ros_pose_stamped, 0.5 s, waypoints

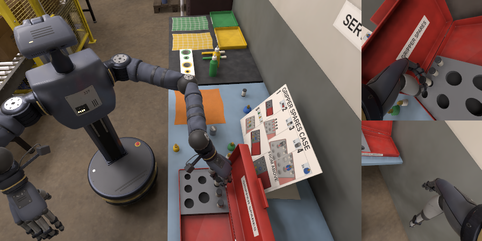R 514 -250 239, 0 0 -100, 100 0 0, 96, tips 15 -12 123, 21 106 124, 4 106 125, -13 107 122, -28 104 102. L 711 275 83, 0 0 -100, -93 -37 0, 16, tips 15 -31 124, 24 -62 125, 6 -63 125, -10 -43 56, -22 -42 51. Base. Camera 897 -18 880, -52 35 -78, 60 80 -4
right_pose: {position: {x: 0.5144, y: -0.2498, z: 0.2390}, orientation: {x: -0.707, y: -0.707, z: 0.000, w: 0.000}}
right_gripper: {position: 0.0960}
right_thumb: {thumb_x: 0.0149, thumb_y: -0.0120, thumb_z: 0.1231}
right_index: {index_x: 0.0211, index_y: 0.1056, index_z: 0.1242}
right_middle: {middle_x: 0.0039, middle_y: 0.1063, middle_z: 0.1253}
right_ring: {ring_x: -0.0125, ring_y: 0.1067, ring_z: 0.1216}
right_little: {little_x: -0.0281, little_y: 0.1044, little_z: 0.1022}
left_pose: {position: {x: 0.7107, y: 0.2753, z: 0.0833}, orientation: {x: 0.828, y: -0.561, z: 0.002, w: 0.001}}
left_gripper: {position: 0.0159}
left_thumb: {thumb_x: 0.0147, thumb_y: -0.0315, thumb_z: 0.1241}
left_index: {index_x: 0.0240, index_y: -0.0621, index_z: 0.1249}
left_middle: {middle_x: 0.0059, middle_y: -0.0626, middle_z: 0.1251}
left_ring: {ring_x: -0.0100, ring_y: -0.0432, ring_z: 0.0557}
left_little: {little_x: -0.0218, little_y: -0.0418, little_z: 0.0510}
base: {forward: 0.0000, left: 0.0000, turn_left: 0.000}

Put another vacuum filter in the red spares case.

right_pose: {position: {x: 0.5146, y: -0.2501, z: 0.2389}, orientation: {x: -0.707, y: -0.707, z: 0.000, w: 0.000}}
left_pose: {position: {x: 0.7108, y: 0.2753, z: 0.0699}, orientation: {x: 0.828, y: -0.561, z: 0.001, w: 0.001}}
left_gripper: {position: 0.0010}
left_thumb: {thumb_x: 0.0154, thumb_y: -0.0475, thumb_z: 0.1191}
left_index: {index_x: 0.0221, index_y: -0.0548, index_z: 0.1233}
left_middle: {middle_x: 0.0057, middle_y: -0.0539, middle_z: 0.1215}
left_ring: {ring_x: -0.0101, ring_y: -0.0435, ring_z: 0.0555}
left_little: {little_x: -0.0214, little_y: -0.0418, little_z: 0.0510}
base: {forward: 0.0000, left: 0.0000, turn_left: -0.001}
